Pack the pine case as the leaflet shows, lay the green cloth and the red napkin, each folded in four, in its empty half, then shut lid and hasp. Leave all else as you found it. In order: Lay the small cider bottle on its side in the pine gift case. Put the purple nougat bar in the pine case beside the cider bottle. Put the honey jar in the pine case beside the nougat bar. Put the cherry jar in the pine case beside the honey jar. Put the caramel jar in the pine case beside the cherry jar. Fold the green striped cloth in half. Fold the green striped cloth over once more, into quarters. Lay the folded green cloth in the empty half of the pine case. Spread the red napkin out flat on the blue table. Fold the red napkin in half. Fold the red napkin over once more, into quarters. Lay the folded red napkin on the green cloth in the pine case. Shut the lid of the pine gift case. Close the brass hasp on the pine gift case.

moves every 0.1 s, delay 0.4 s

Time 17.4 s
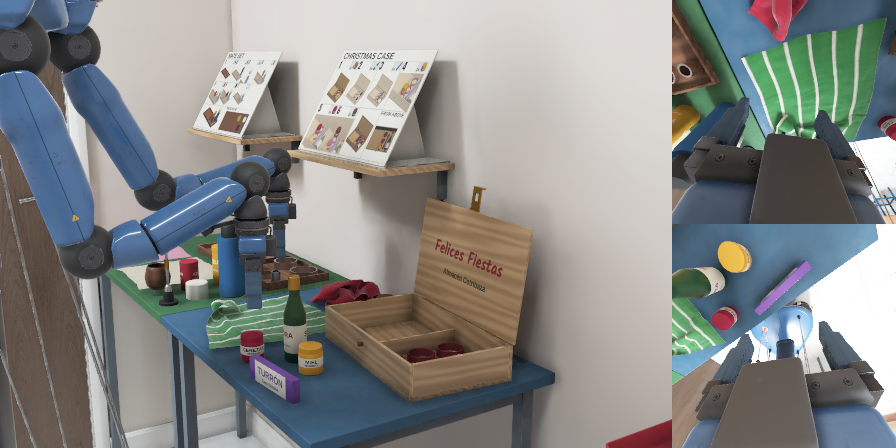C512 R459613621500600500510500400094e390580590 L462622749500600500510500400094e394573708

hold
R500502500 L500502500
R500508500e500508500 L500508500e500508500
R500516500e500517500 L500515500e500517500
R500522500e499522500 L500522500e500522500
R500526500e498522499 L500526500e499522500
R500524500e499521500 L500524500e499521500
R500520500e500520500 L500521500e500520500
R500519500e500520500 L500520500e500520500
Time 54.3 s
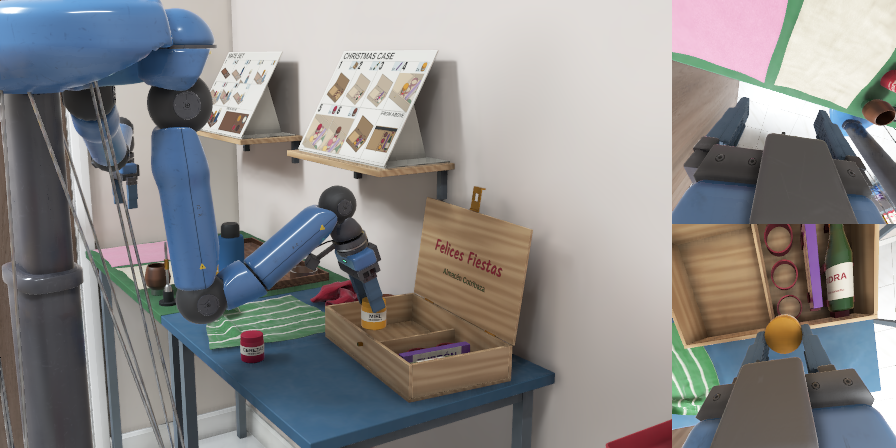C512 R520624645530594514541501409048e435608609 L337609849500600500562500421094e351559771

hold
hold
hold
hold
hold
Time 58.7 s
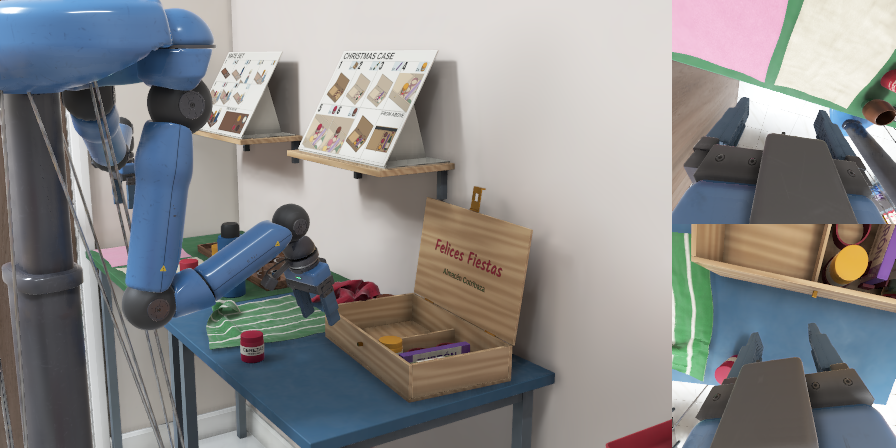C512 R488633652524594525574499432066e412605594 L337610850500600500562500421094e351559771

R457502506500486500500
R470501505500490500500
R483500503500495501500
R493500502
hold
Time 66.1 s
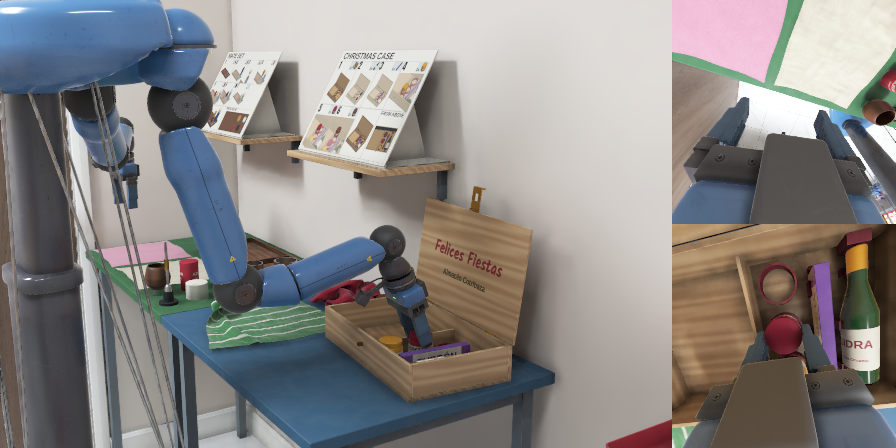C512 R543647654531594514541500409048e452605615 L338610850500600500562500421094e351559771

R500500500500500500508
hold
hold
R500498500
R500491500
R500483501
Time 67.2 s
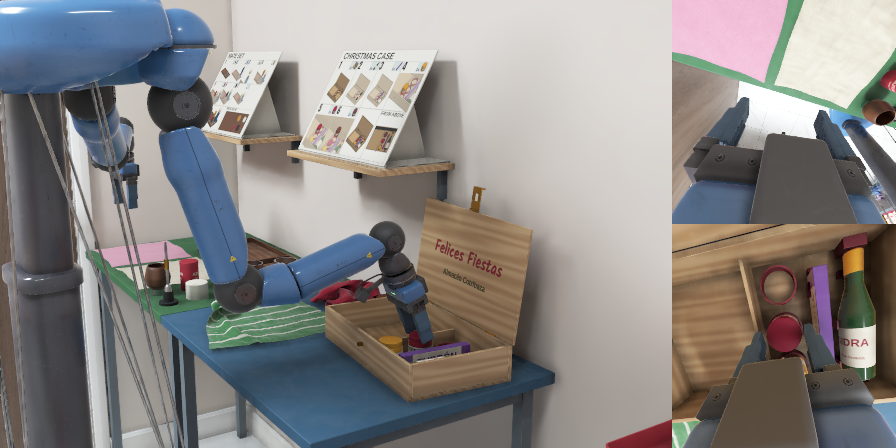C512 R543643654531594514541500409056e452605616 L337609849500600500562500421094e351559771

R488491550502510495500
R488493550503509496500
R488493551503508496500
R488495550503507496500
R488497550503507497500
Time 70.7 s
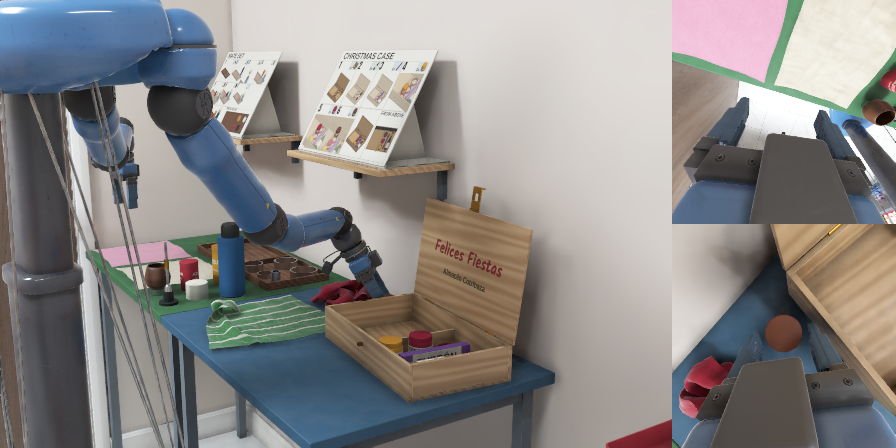C512 R529649726550586495490500400059e461583661 L337610850500600500562500421094e351559771

R500491500
R498482499
R490473497500498500500
R481466494500495500500
R472463490500493500500
R469461487500492500500
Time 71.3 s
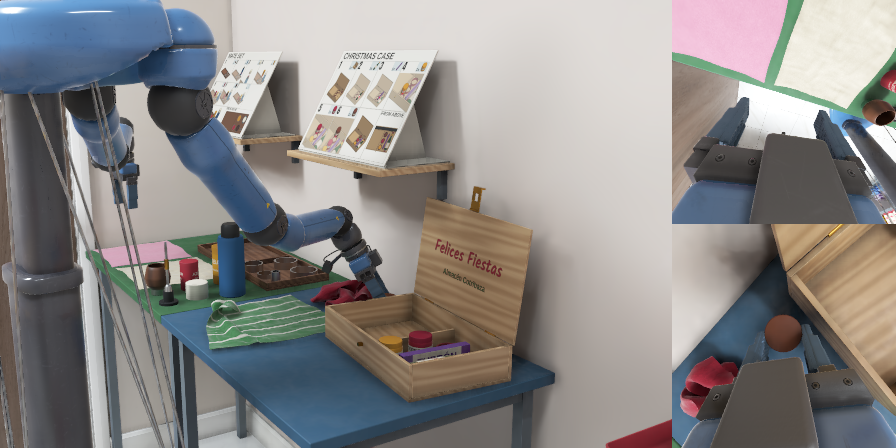C512 R529647727550587495490500400048e461583661 L338610850500600500562500421094e351559771

R473462481499491500500
R482465473499490500500
R501476464500491500500
R519489458500493500500
R529498457499494500500
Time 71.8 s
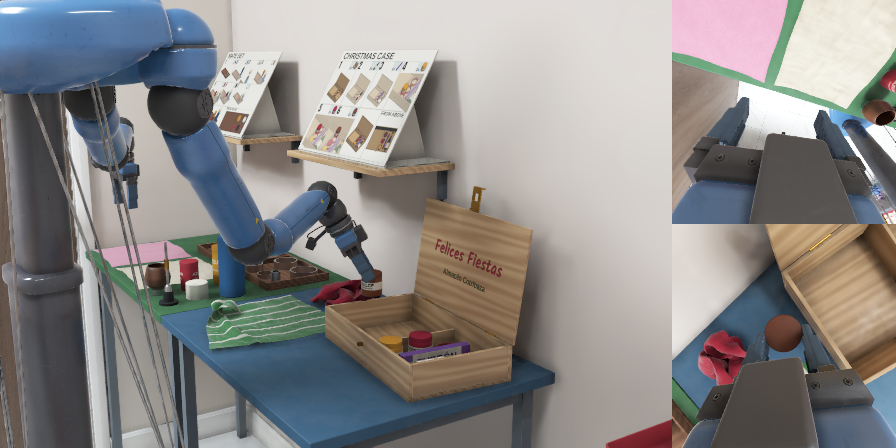C512 R518629723550587501500501400048e453592652 L337610850500600500562500421094e351559771

R533502459499495499500
R534504460500495499500
R534504460500495500500
R534504460500494500500
R533505460500494499500
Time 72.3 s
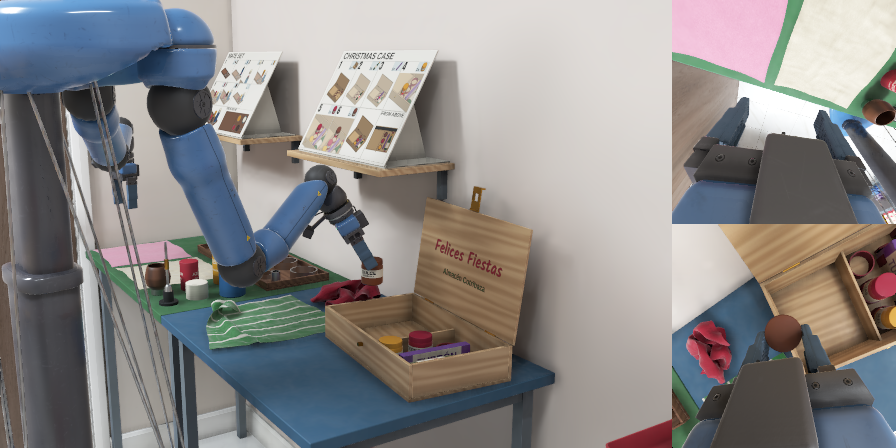C512 R521619703549587508516500401048e451599638 L337609849500600500562500421094e351559771

R534505461500494499500
R534506461500493500500
R533507462500492500500
R530506464500492499500
R523504473500494499500
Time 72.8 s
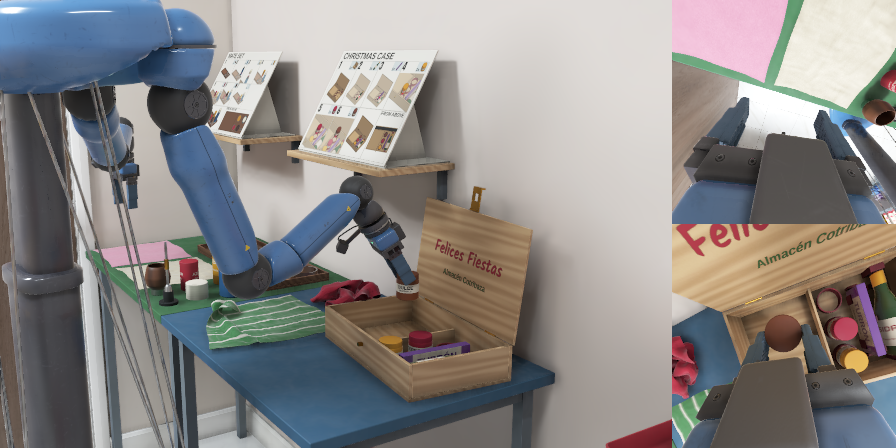C512 R540622682548587513527500404048e455602627 L337610850500600500562500421094e351559771

R514503483499496500500
R507501492
hold
hold
hold
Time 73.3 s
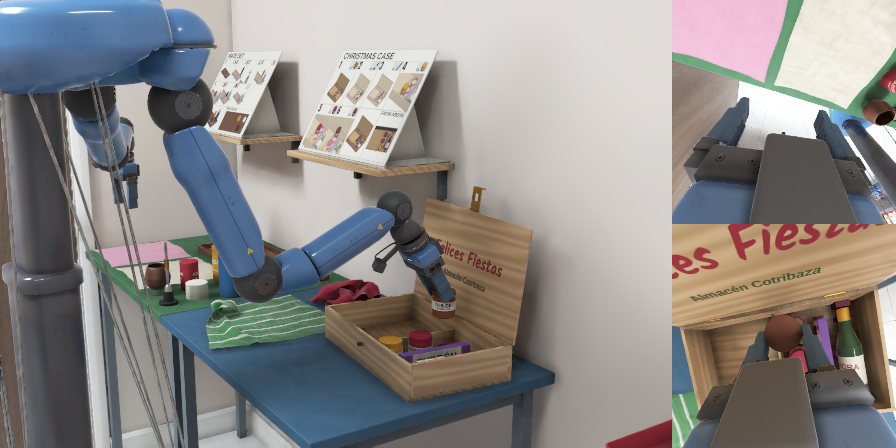C512 R557625663546587520540501408048e461601620 L338609849500600500562500421094e351559771

hold
hold
hold
R499506499
R499515499501500499500
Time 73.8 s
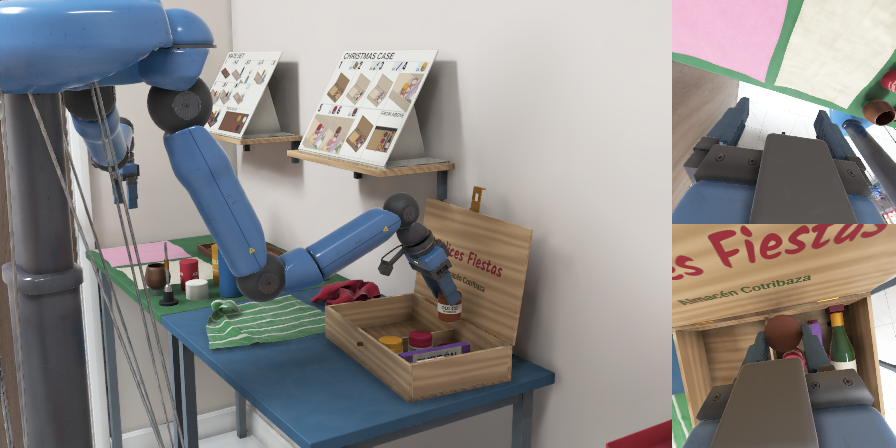C512 R559626661545587520541500409048e463601620 L337610850500600500562500421094e351559771

R500522499
R500526498
R500525499
R499521500
R499515500
R499510500
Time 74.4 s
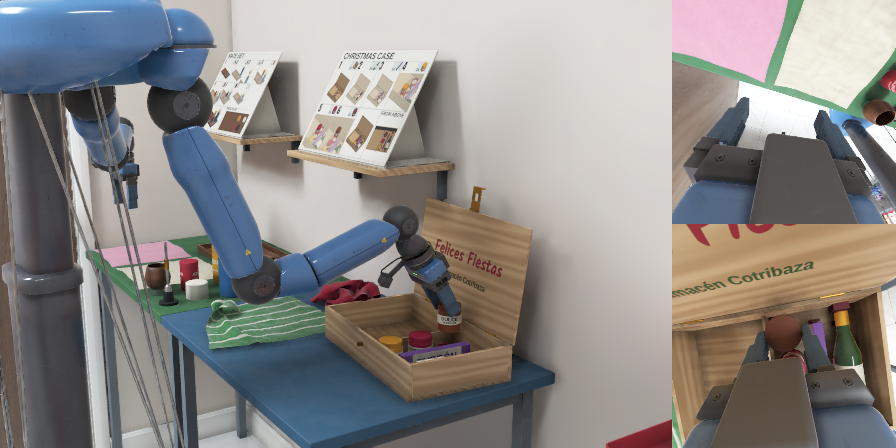C512 R559633661546586521541500409048e460602619 L337610850500600500562500421094e351559771

R499508499
R500508499
R499509499
R500506500
R500503500
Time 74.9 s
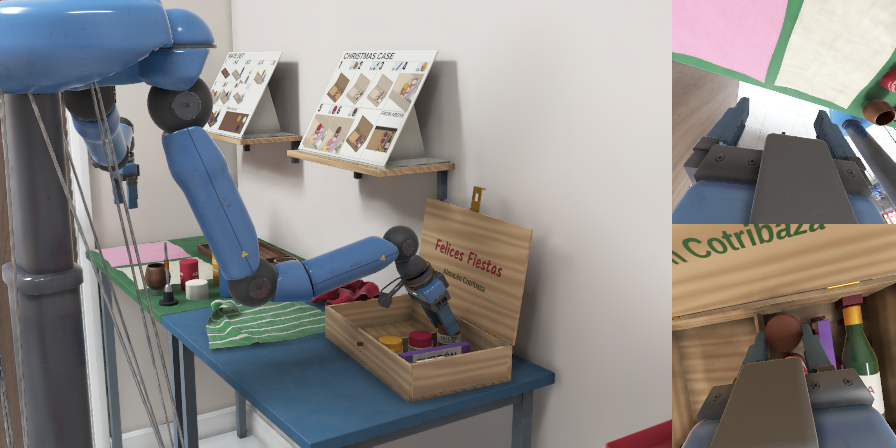C512 R559643660546586521541500409048e458602618 L338610850500600500562500421094e351559771

hold
hold
R500496500501500499500
R500493500501500498500
R501492500503500493500
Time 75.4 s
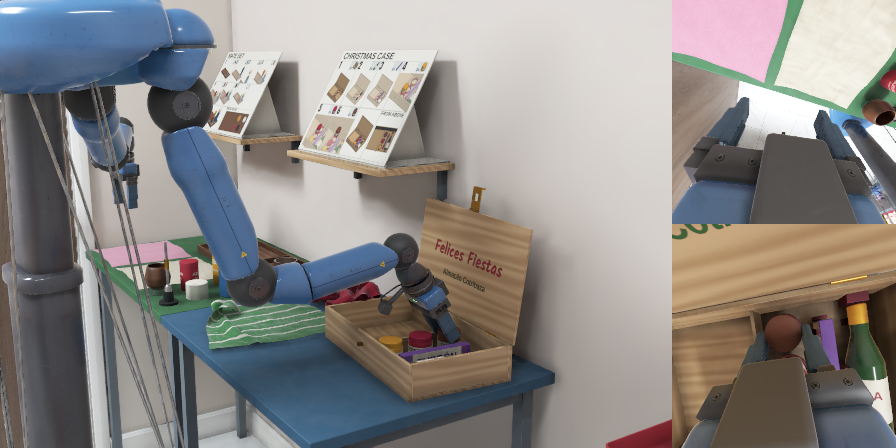C512 R559647660546586521541500409048e458603618 L337609850500600500562500421094e351559771

R501495501504501490500
R501497501504501490500
R502497501503500492500
hold
hold
R500499500501500499500
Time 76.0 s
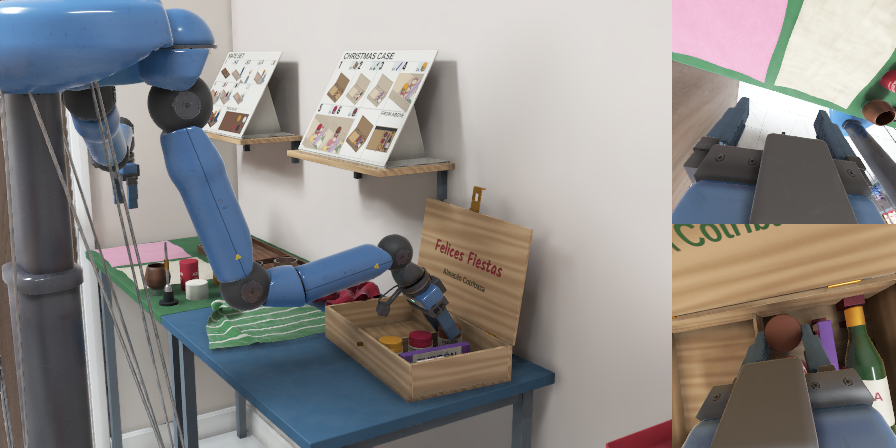C512 R559644660553581524541500409048e454604616 L338610850500600500562500421094e351559771

hold
hold
hold
hold
R500501500
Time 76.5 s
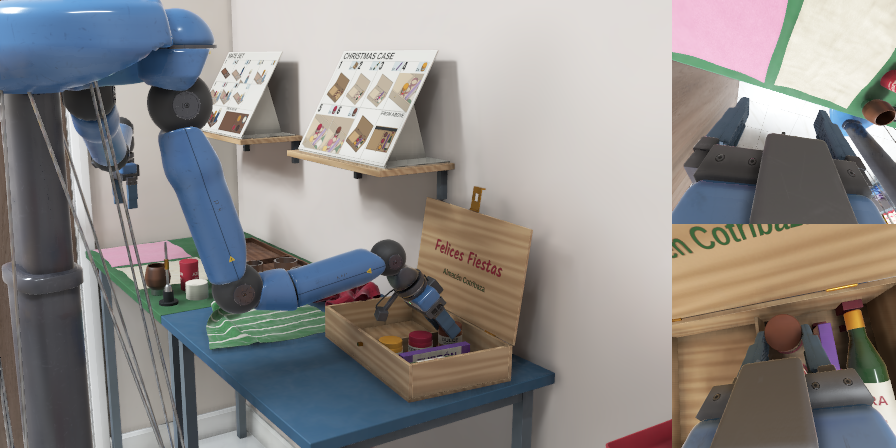C512 R559644661559577526541500409048e451605615 L338609850500600500562500421094e351559771

R500503500
R500505500
R500506500
R500505500
R500503500
hold
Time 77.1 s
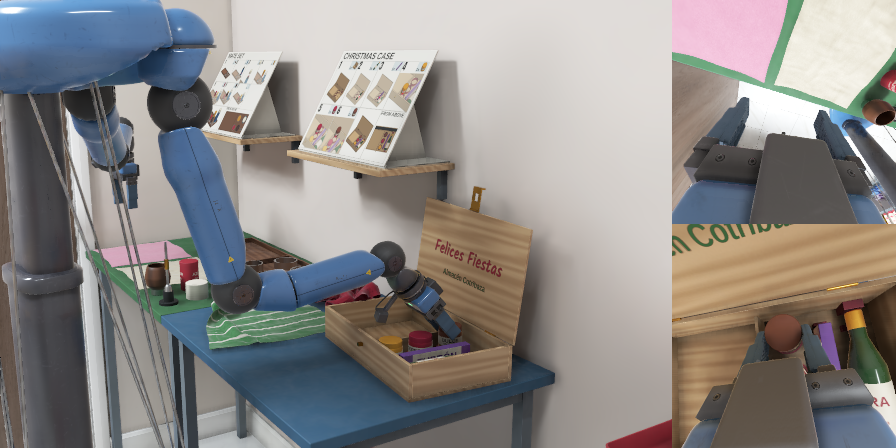C512 R559645661559576526541500409048e451605615 L337609849500600500562500421094e351559771

hold
R500500500500500500510
R500500500500500500508
hold
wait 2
R500500499
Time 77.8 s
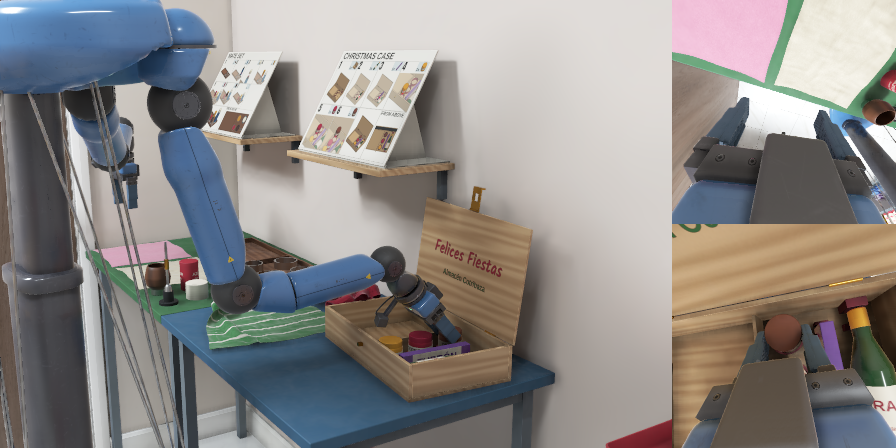C512 R560647661559576526541500409048e451605615 L337609849500600500562500421094e351559771

R500498499
R500490500
R500480500500500500490
R500470500
R500466500
R500471500
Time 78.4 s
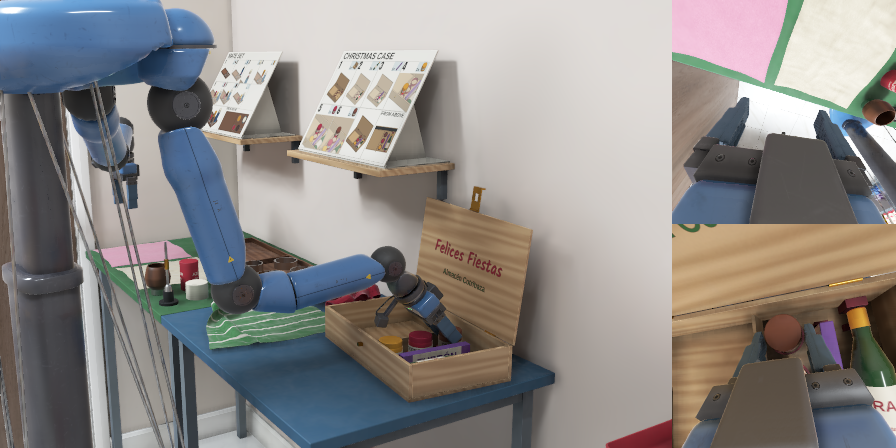C512 R560647661559576526541500409056e451605615 L337610850500600500562500421094e351559771

R500480500
R500489500
hold
hold
hold
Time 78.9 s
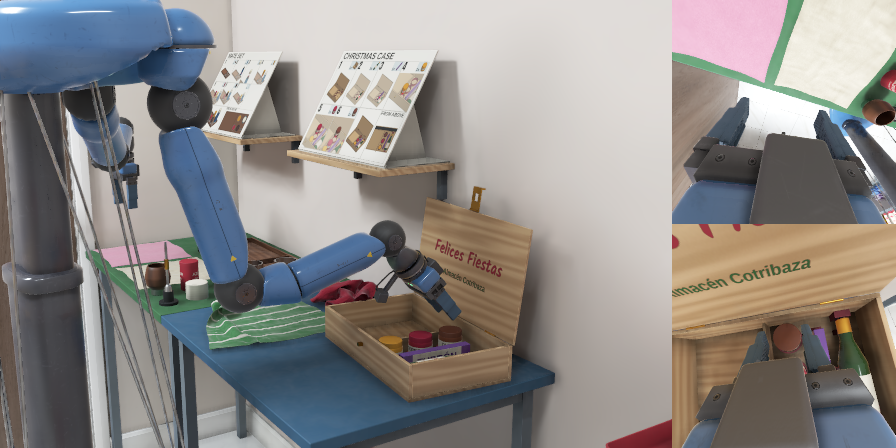C512 R559632661559576526541500409046e453604616 L337610850500600500562500421094e351559771

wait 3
B498501500
B491505501
B480511501
R497497499500500500500 B471515502
B467517502
B471515502
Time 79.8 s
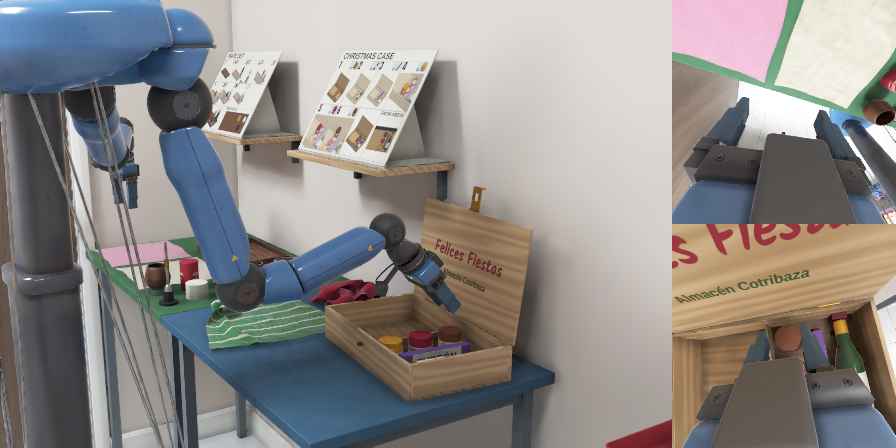C512 R559630661559576526541500409046e453604616 L337610849500600500562500421094e350559771

B481510501
B493503501
hold
hold
hold
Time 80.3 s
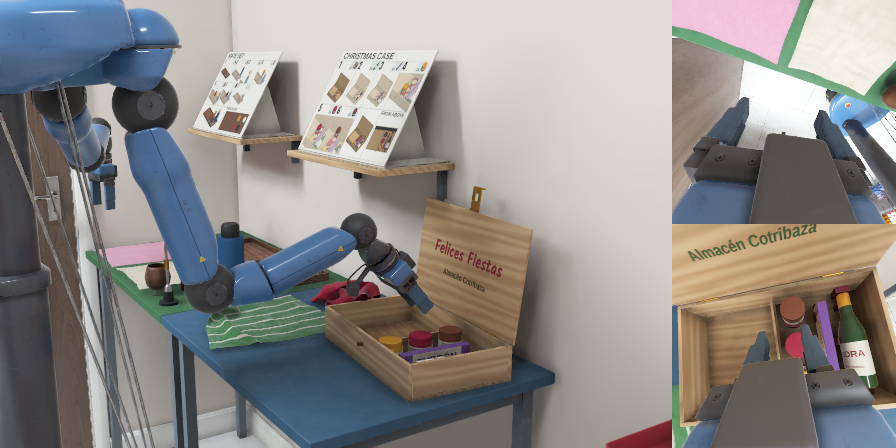C512 R542629659559576527541500409046e437604614 L319610846500600500562500422094e334559768

hold
hold
hold
hold
hold
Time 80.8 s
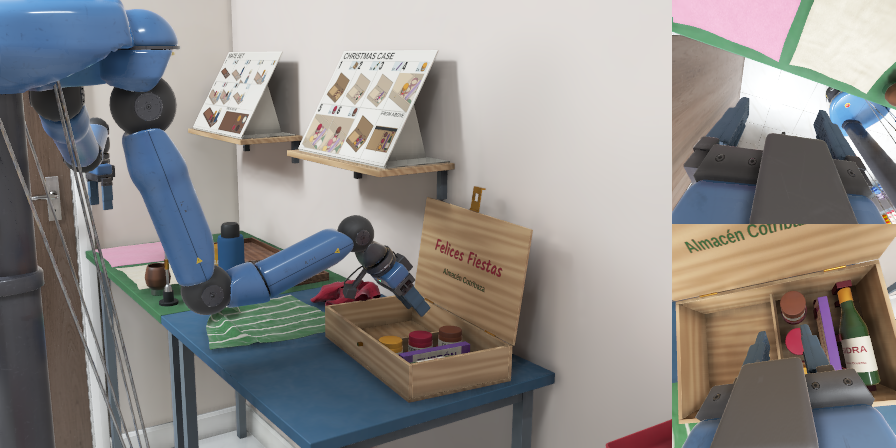C512 R543631659558577527541500409046e436604613 L320609846499600500562500422094e332559768

R503502500
R500500500500500500508 L502500498
L505502493501500500500
R498496499 L512505486502499500500
R500490499 L524509477503499499500
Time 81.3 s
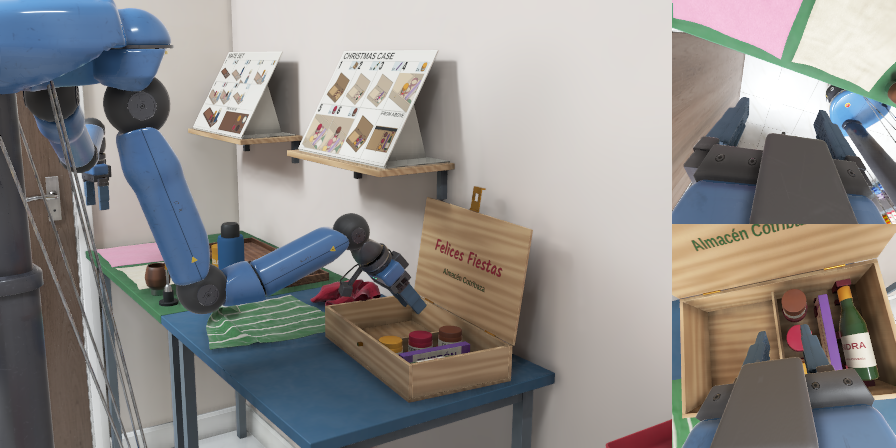C512 R541629659559576527541500409046e435604613 L317610846500600500562500422094e331559767

R499484500500499500500 L533511470505499499500
R493480502499497501500 L537512466505499500500
R484482503497493501500 L537512465505499500500
R472492506494489502500 L537512465505499499500
R463504508493485503500 L536511465504499498500
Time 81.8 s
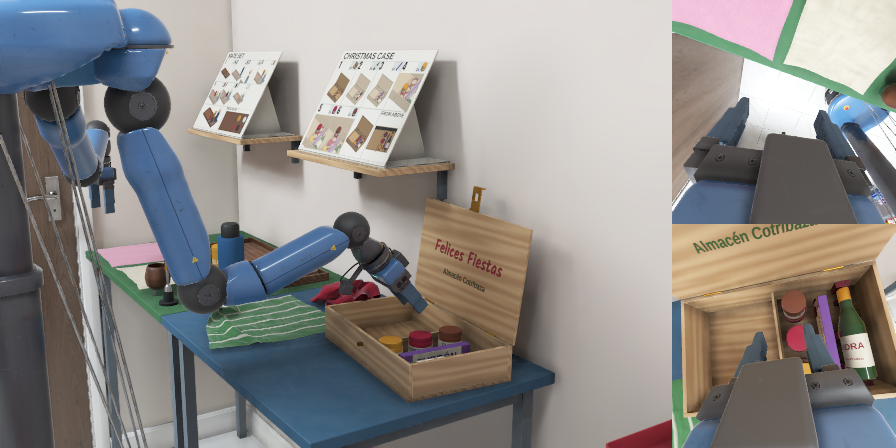C512 R541627659559576527541500409054e436604613 L324612840500600503563502422094e335570761

R460508508493484503500 L536508465504499498500
R460509507493484502500 L537506464504499497460
R460509508492484502500 L537505463504499497460
R461509508492484503492 L537503463504500497460
R461509508493483503500 L537500463503500496500
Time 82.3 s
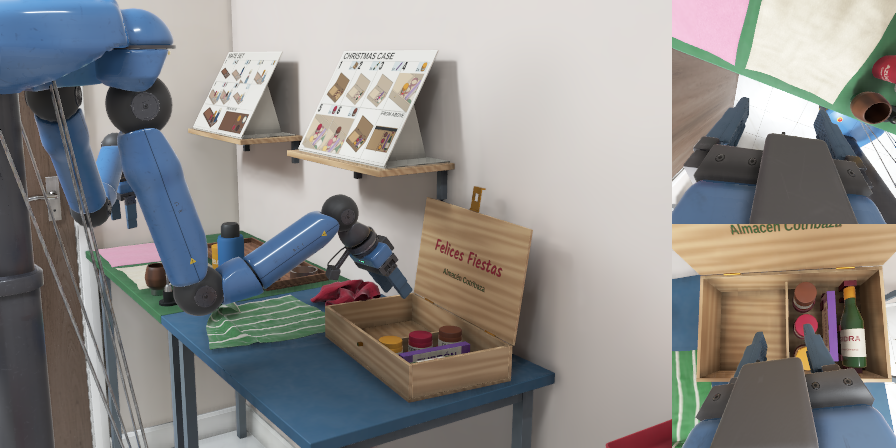C512 R530622661552580530556495417054e432605613 L345618821501599513565509424094e345591740

R460508508493483503500 L537499463503499496500
R459508507492484503500 L536497463503499496465
R460509507492484503500 L536497462502500495500
R460509507493484503500 L536499462501500496500
R460509507493484503500 L536502462501499497500
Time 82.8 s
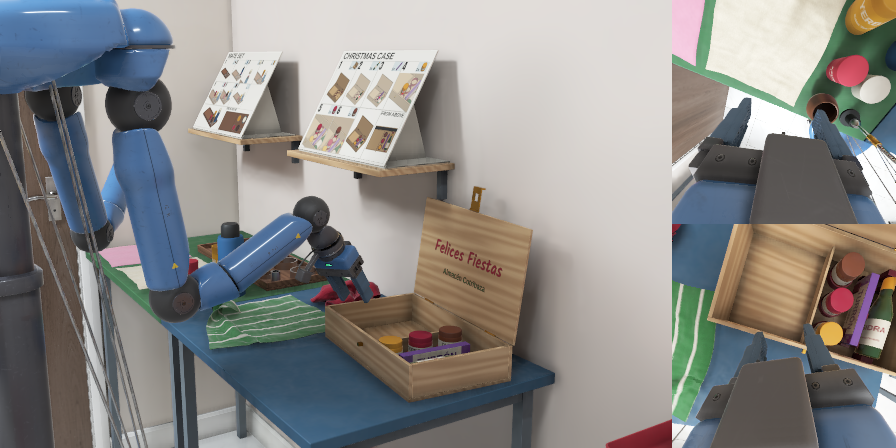C512 R508627665539586532579487440054e422607609 L365620801506597521566512426081e351602720

R460508507493484503500 L536505462499499498500
R460508506492484503500 L535509461
R460508506492484503500 L534512462496499500500
R460508507493484503500 L533515462494499501500
R460509507493484503500 L533519462493499502500
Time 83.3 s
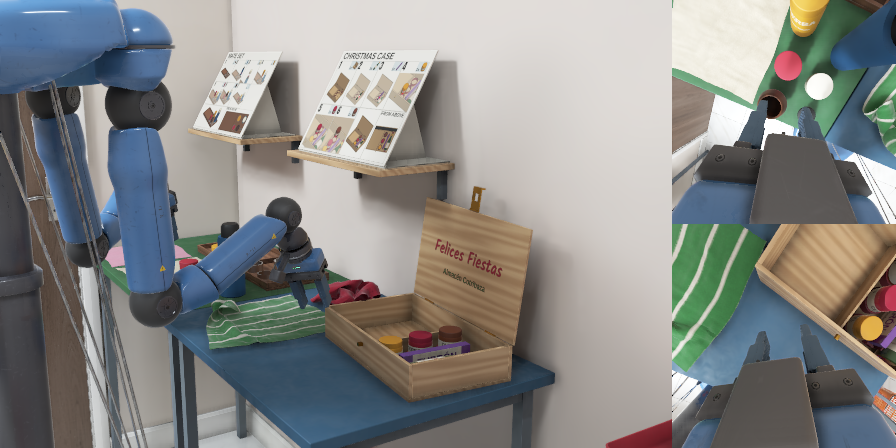C512 R485632669525592529594484469046e414608605 L385619780512596526568511428046e352606703

R461509506493484503500 L532522463492499503500
R461508506493483503500 L531524463491500504500
R461508506492484503500 L530525464491500505500
R461508506492484503500 L529525465491499505500
R461507506493484503500 L527522468491499504500
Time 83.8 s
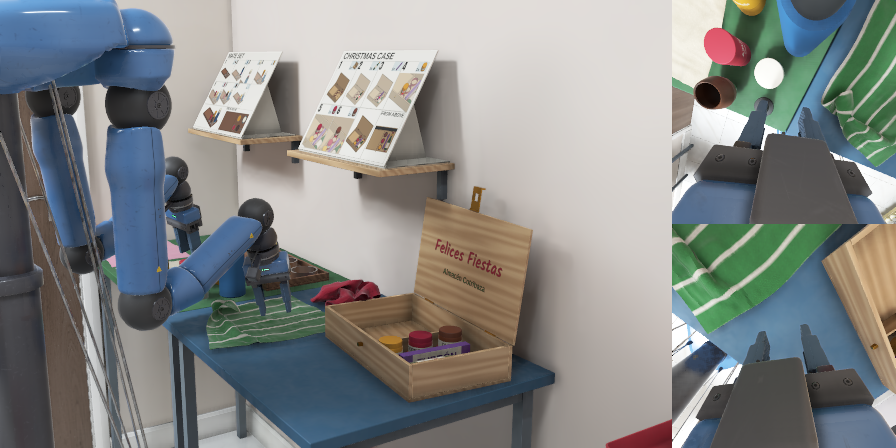C512 R461637672512597519599487504046e410608600 L406628757509598518570506429046e353607695

R461507506493484503500 L520516477493499503500
R464507506493485503500 L512510486496500501500
R472506505494488503500 L505505494498500500500
R481503503496492502500 L501501498
R491501501
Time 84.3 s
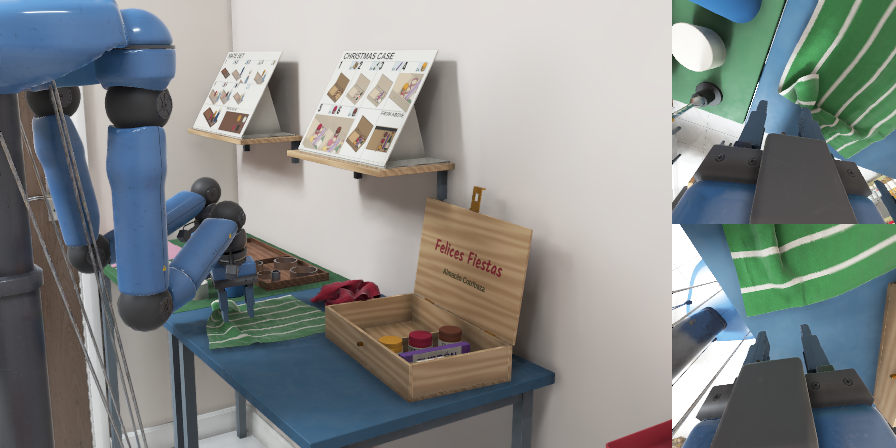C512 R441641675504600509594493533046e411608600 L420640740501600504570502429046e357607696

R498500501500499501500
R500500500
hold
hold
hold
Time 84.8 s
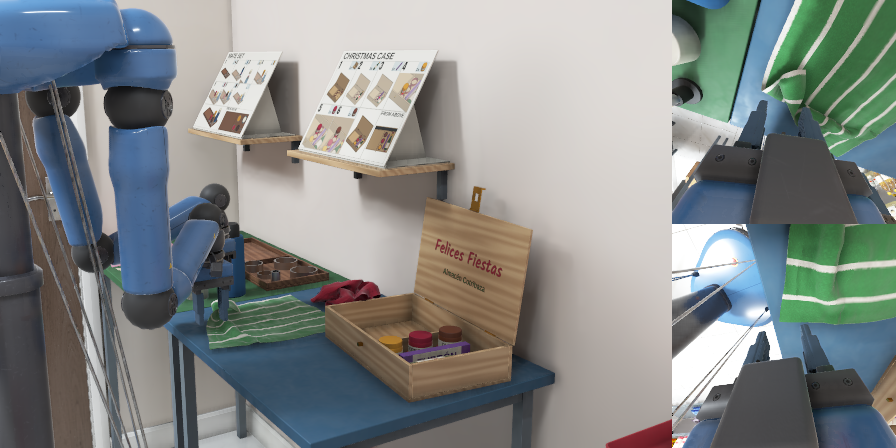C512 R428643677501600499586500550046e412608602 L424642736500600500571500429046e359606696

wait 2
R500501502500502500500 L502500501500504500530
R501501503500504500500 L504500501500508500500
R501502505500507500500 L506501501500513500500
R501503506500509500500 L507501501500516500500
R501503507501509500500 L508500501500518500500
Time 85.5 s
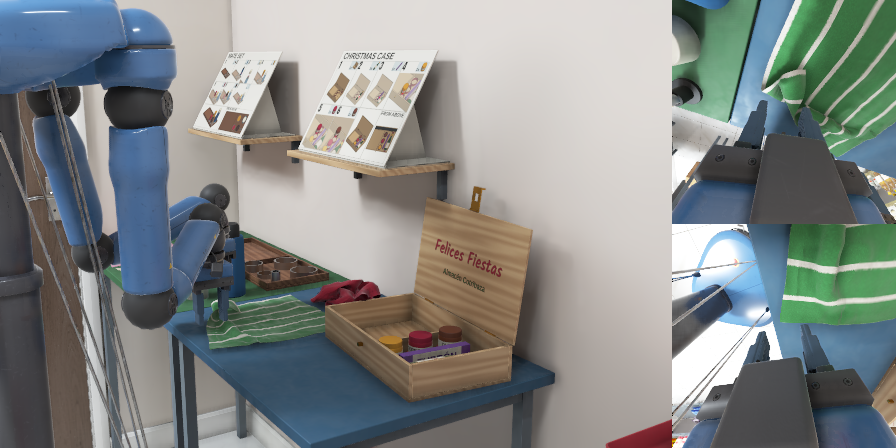C512 R428643677500600500586500551046e412608602 L424642736500600500571500429046e359606696

R501503506501509500500 L508501501500518500500
R501503506500509500500 L508501501500518500500
R501503507500509500500 L508500501500518500500
R501504507500509500500 L508501501500518500500
R501505506500509500500 L507503501500517500500
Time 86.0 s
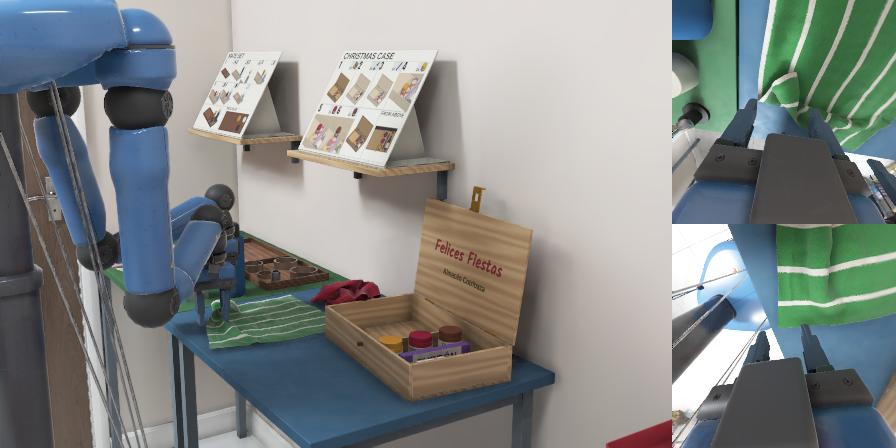C512 R429645680500600500592500539046e413608604 L427643737500600500550500414076e361606697

R501513504500507500500 L505512501500512500500
R501523503500504500500 L503522500500507499500
R500525501 L501525500500504500500
R500521500 L500521500
R500516499 L500514500
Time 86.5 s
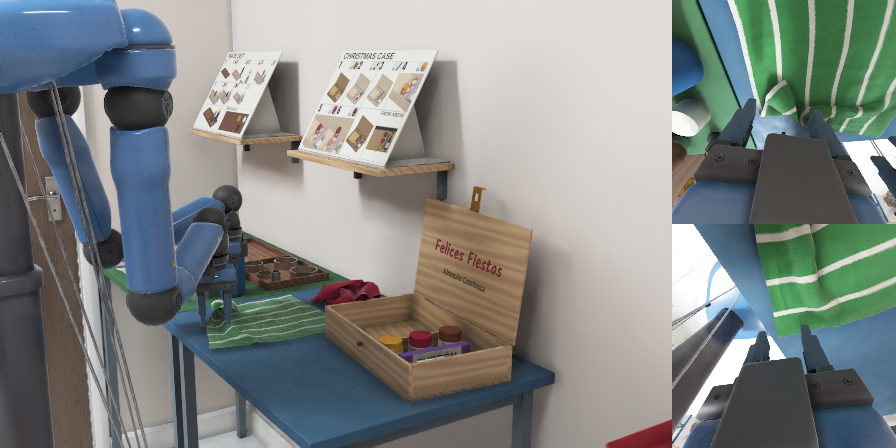C512 R429647683500600500598500522046e413608607 L431644738500600500518500402076e365605699

R500512500 L500507500
R500506500 L500503500
hold
R499501500500500500500
hold
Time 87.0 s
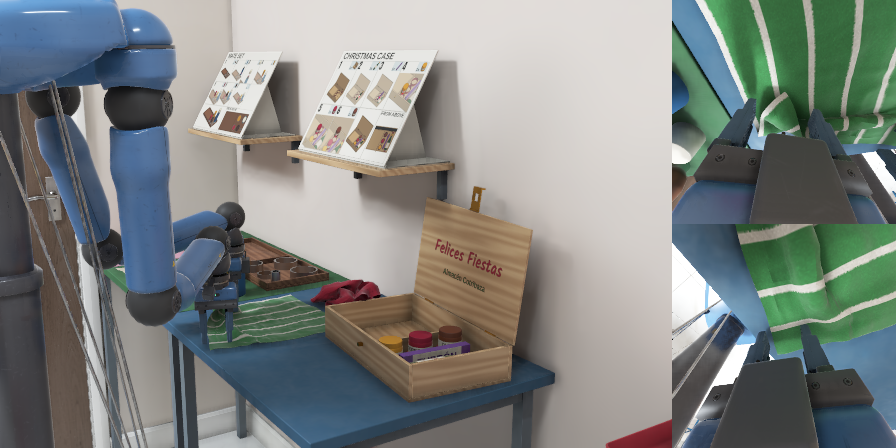C512 R429658684500600500598500519046e413608606 L432655738499600500511500401076e364605698

hold
R500501499
hold
hold
hold
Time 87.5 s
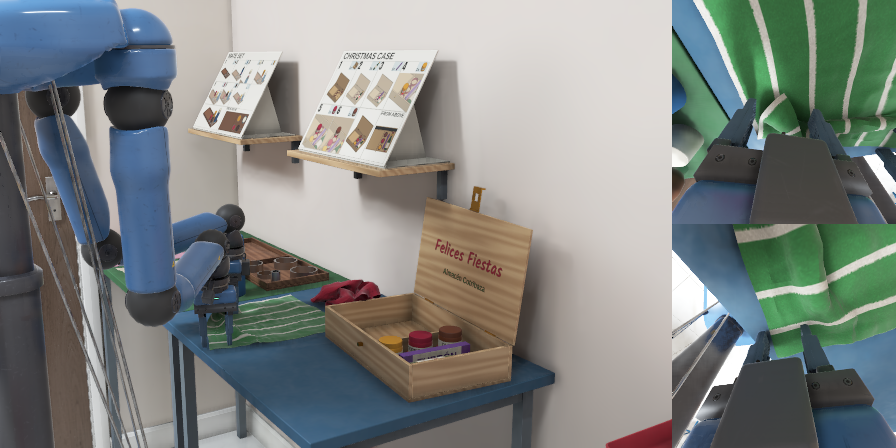C512 R429660684500600500598499519046e413608606 L432656738500600500511500401076e364605698

hold
hold
L499499500
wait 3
R500502500 L501502499
R501503499 L501504499501499499500
R501504499 L500505499
R502505499500500500489 L500504500500500500477
R504505500 L501502500
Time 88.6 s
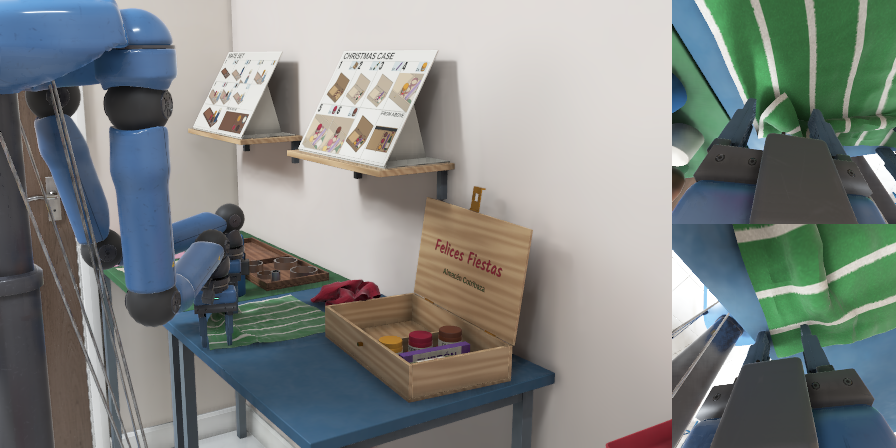C512 R429660684500600500598499519046e413608606 L432655738500600500511500401076e363605698

R507505500500500501478 L501501501500500500460
R508505500 L501501500500500500460
R506505500499500501490 L501500500500500500460
R505505499499500501490 L500500500500500500460
R506505500500500501490 L500500501500500500490
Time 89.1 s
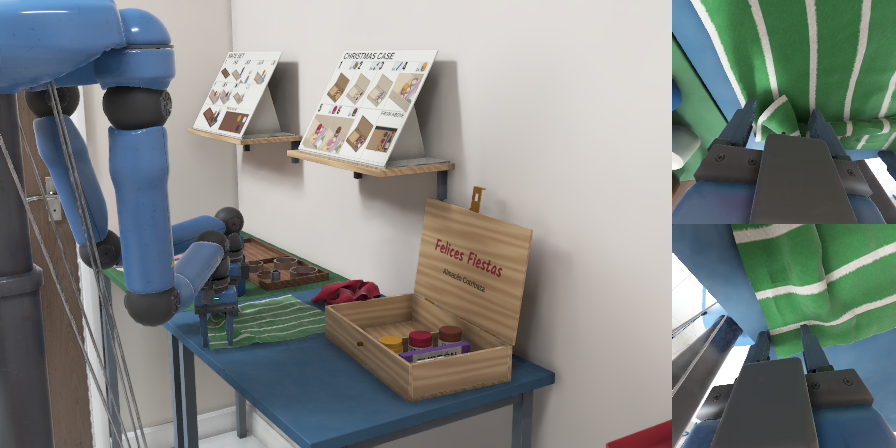C512 R430660684501600501598499519046e413608606 L432657737500600500512500401076e363606698

R505505500500500501490 L501500501500500500490
R502505499500500501490 L501500500500500500491
R500505499500500501493 L501500500500500500490
R500505499500500501493 L500500500500500500490
R500505499500500501493 L500500500500500500494
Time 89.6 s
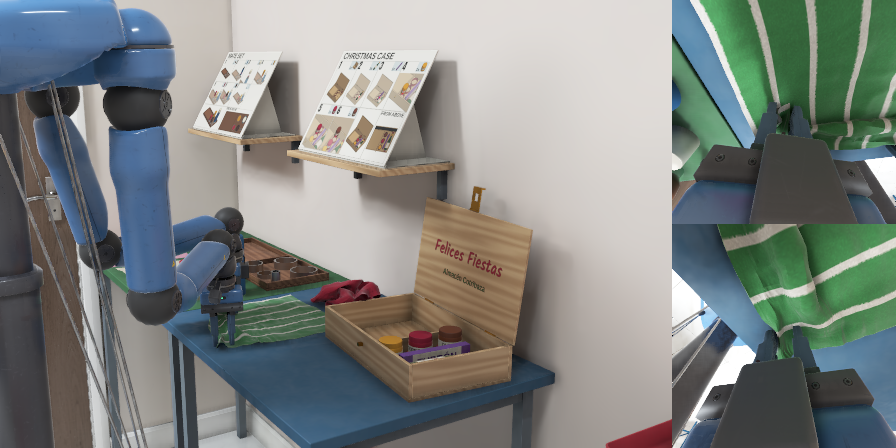C512 R434660685501600500598499518020e414608608 L432657737500600501512500401018e363606698

hold
L501500500500500500494
hold
hold
hold
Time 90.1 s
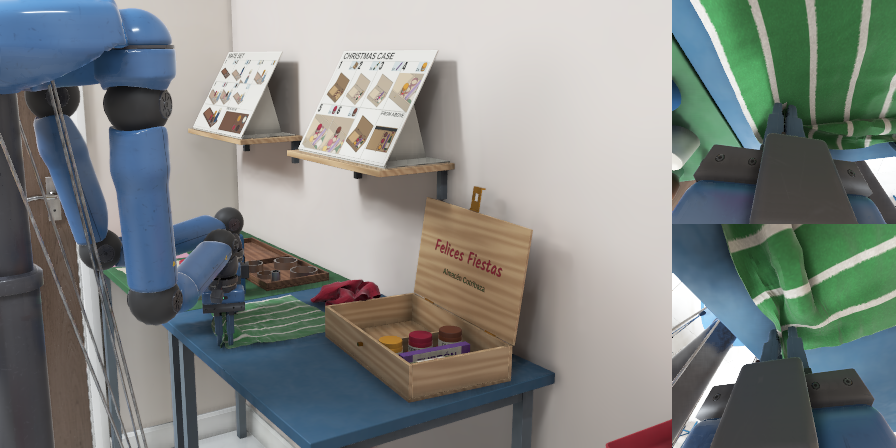C512 R434660685500600500598499518013e414608608 L432657737501600501512501401012e363606698

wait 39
R501504499500499500500 L500499501
R502499499500498500500 L499494501500498500500
R503493498500496501500 L497488501500495500500
R505484499500494501495 L495481502500492500500
R506478499500492500500 L494477502500490500500
R505479499500493500500 L494479502500491500500
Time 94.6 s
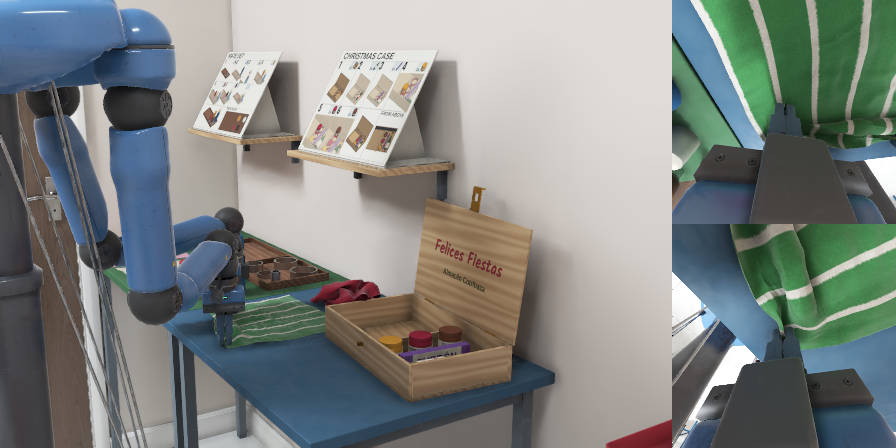C512 R434660685500600500598499519006e414608608 L432657737501600501512501401003e363606698

R503485499500495500500 L496484501500493501500
R502492499 L498492501
L500498501500499500500
R500500500
hold
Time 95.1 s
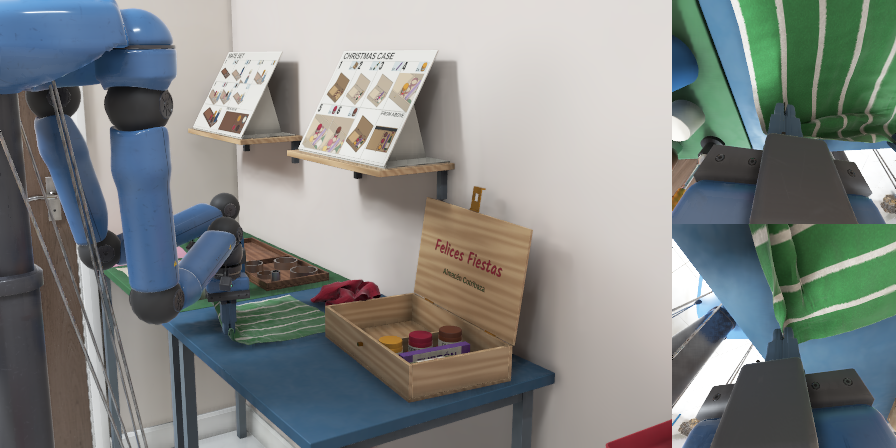C512 R437652684500600500596500530003e414608609 L429647738501600501526501403003e362606698

hold
hold
hold
hold
R505498502500498499500 L501498500500497500500
R510495505500497499500 L503496502500493500500
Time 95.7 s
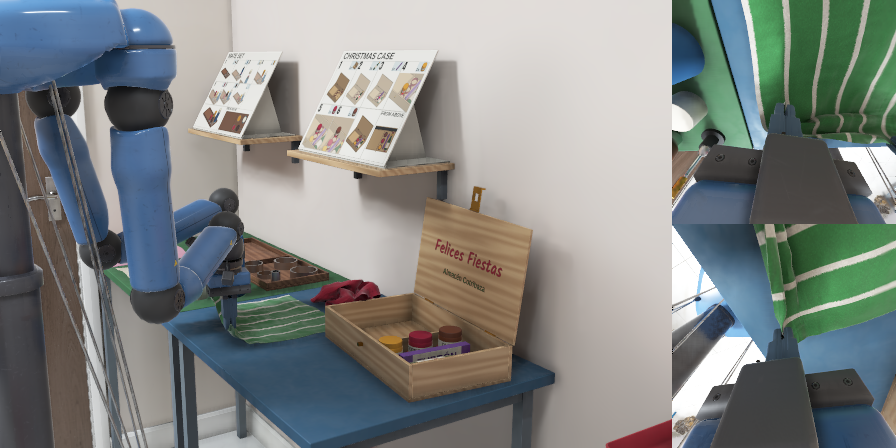C512 R437649684500600500595500532002e414607609 L429645739500600501529501404003e362606698

R518490509501496498500 L506493504500486500500
R526485513501494496500 L508491505499481500500
R531483514501492496500 L509489506499478500500
R532483515502492496500 L510488507500476500500
R533484516502493496500 L510489507500476500500
R533486516502493495500 L512492508500477500500
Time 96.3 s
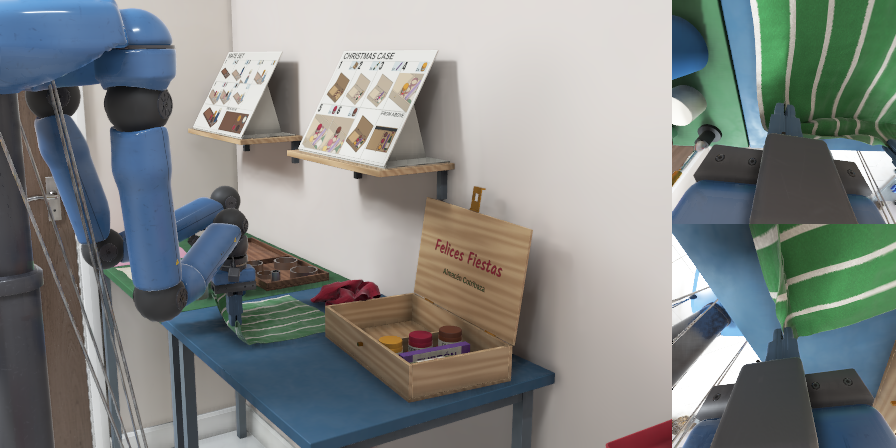C512 R441647686501600501594498535002e416607612 L430644739500600501540501408003e364605699

R533493516502494496500 L517498511500479500500
R533501517502496497500 L523504513500481500500
R533509517501498497500 L527511516500483500500
R532514517501499497500 L530516518500484500500
R531517517502499497500 L531518519500485500500
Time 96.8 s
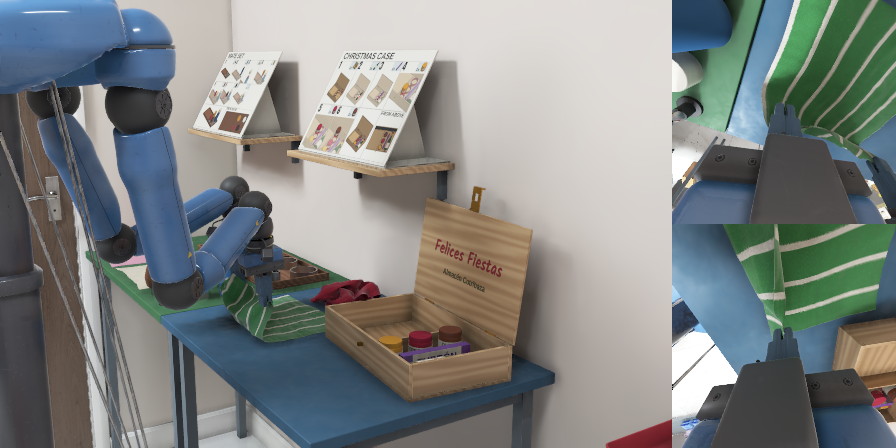C512 R459639695508600505587490548002e422605624 L436638743500600500575500434003e371603704

R530517516 L530518519500487499500
R526517514501500498500 L527518517500490499500
R522517512 L524518515500493499500
R519516510501500499500 L520518512501496499500
R516515508 L516516510501497500500
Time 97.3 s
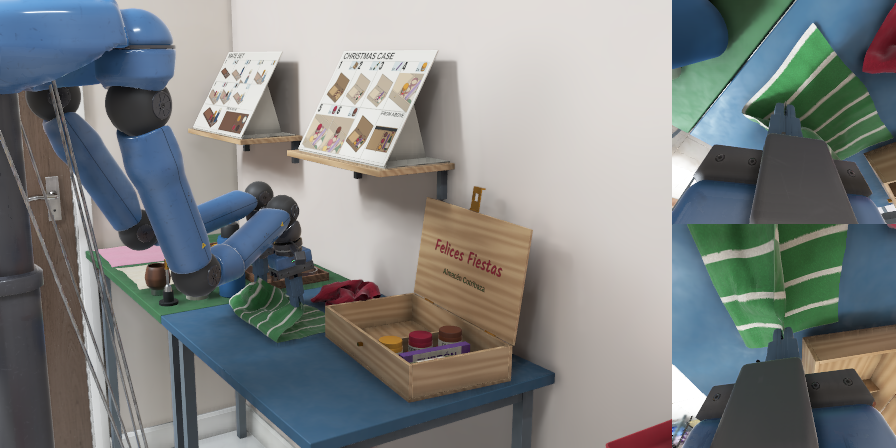C512 R477644705513599507585485551002e430601633 L451645753499600500593501462003e384596711

R512513506 L512514508
R509510505501500499523 L509511506500500499540
L505506503500500499540
L502501501500500500540
R499499500500500500500 L500499500500500500540
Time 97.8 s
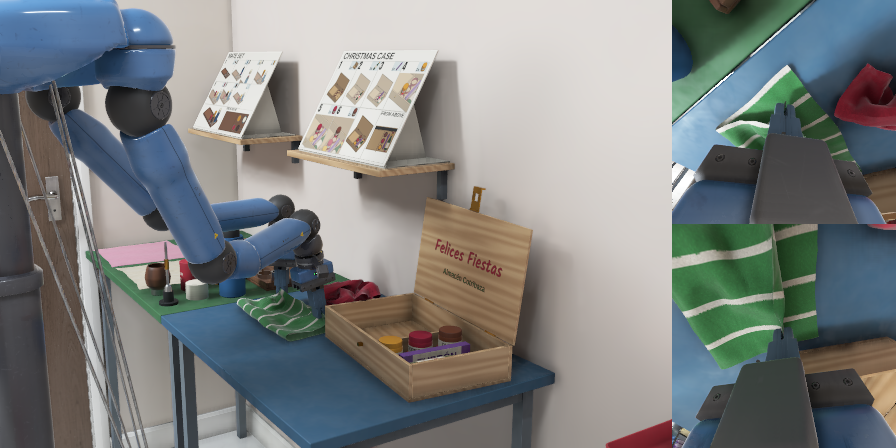C512 R489653711514599508584484551002e437597640 L463655761499600500597501475003e396586719

L499499500500500500540
R500500500 L499500500500500500528
hold
hold
R501500500
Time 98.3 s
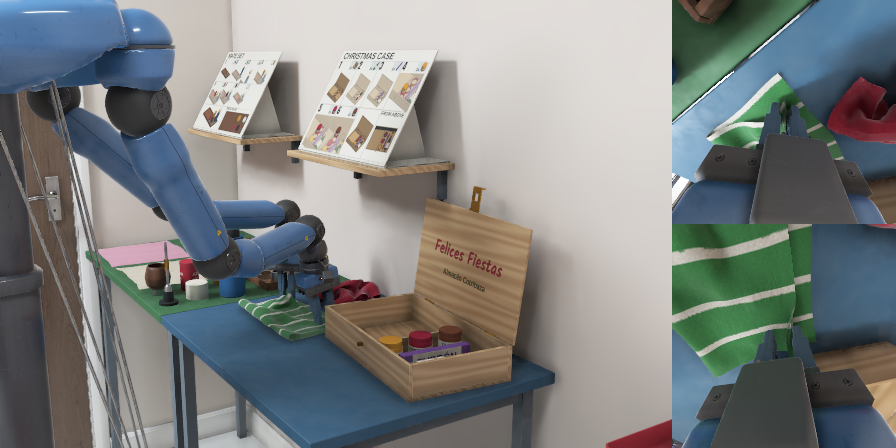C512 R491656713515598509584483551025e438596641 L466658762500600500597500475022e400582721

R505501503 L501499504
R510503506 L503498510
R518503510 L505496516
R523502513 L505494518
R521500512 L504493515
